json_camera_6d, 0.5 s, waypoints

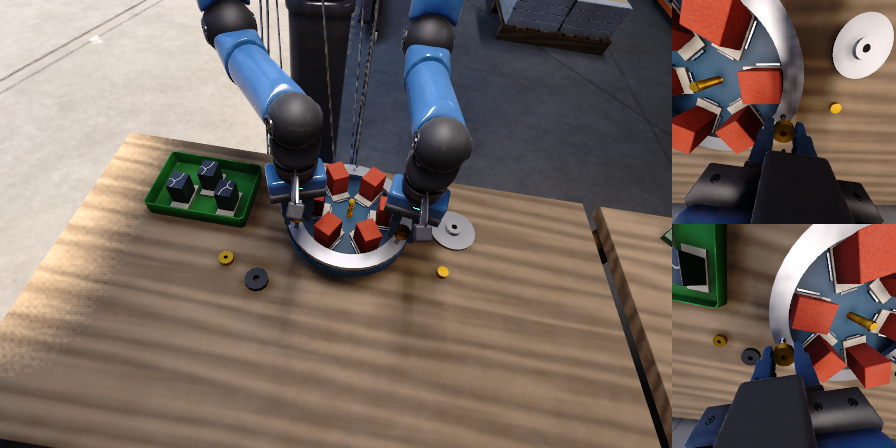R -74 -19 662, -8 55 83, 97 -16 20, 28. L 127 13 662, -8 55 83, 94 31 -11, 28. Base. Camera 673, 8 -55 -83
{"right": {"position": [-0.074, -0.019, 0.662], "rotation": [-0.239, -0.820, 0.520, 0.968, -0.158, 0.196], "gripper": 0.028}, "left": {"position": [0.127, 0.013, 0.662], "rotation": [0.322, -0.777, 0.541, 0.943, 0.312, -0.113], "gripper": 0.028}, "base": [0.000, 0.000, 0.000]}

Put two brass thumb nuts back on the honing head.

{"right": {"position": [-0.077, -0.008, 0.679], "rotation": [-0.238, -0.823, 0.515, 0.967, -0.154, 0.201], "gripper": 0.017}, "left": {"position": [0.124, 0.024, 0.677], "rotation": [0.322, -0.777, 0.541, 0.943, 0.312, -0.113], "gripper": 0.018}, "base": [0.000, 0.000, 0.000]}
